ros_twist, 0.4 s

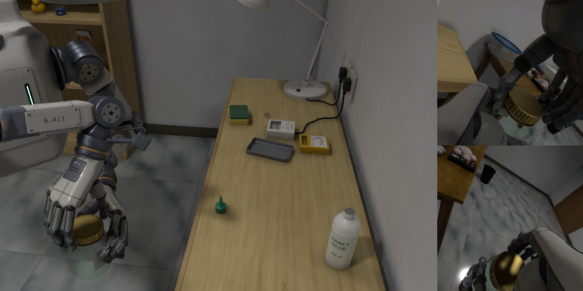R 400 33 128, 4 -2 -100, 40 -92 4, 72, tips 11 1 124, 21 88 126, 5 89 126, -12 85 123, -28 87 109. L 391 25 81, 47 -83 -30, -87 -49 0, 68, tips 18 -11 125, 20 -96 127, 4 -92 126, -13 -91 122, -28 -103 103. Camera 951 -73 642, -67 50 -55, 60 80 0

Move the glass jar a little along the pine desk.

right_twist: {linear: {x: 0.002, y: -0.001, z: 0.030}, angular: {x: 0.00, y: 0.00, z: 0.00}}
right_gripper: {position: 0.080}
right_thumb: {thumb_x: 0.004, thumb_y: 0.010, thumb_z: 0.004}
right_index: {index_x: 0.001, index_y: -0.007, index_z: 0.001}
right_middle: {middle_x: 0.000, middle_y: -0.009, middle_z: 0.002}
right_ring: {ring_x: 0.000, ring_y: 0.003, ring_z: -0.003}
right_little: {little_x: 0.000, little_y: -0.003, little_z: 0.000}
left_twist: {linear: {x: 0.000, y: 0.000, z: 0.000}, angular: {x: 0.00, y: 0.00, z: 0.00}}
left_gripper: {position: 0.054}
left_thumb: {thumb_x: -0.003, thumb_y: -0.001, thumb_z: 0.001}
left_index: {index_x: 0.000, index_y: 0.000, index_z: 0.000}
left_middle: {middle_x: 0.000, middle_y: 0.000, middle_z: 0.000}
left_ring: {ring_x: 0.000, ring_y: 0.000, ring_z: 0.000}
left_little: {little_x: 0.000, little_y: 0.000, little_z: 0.000}
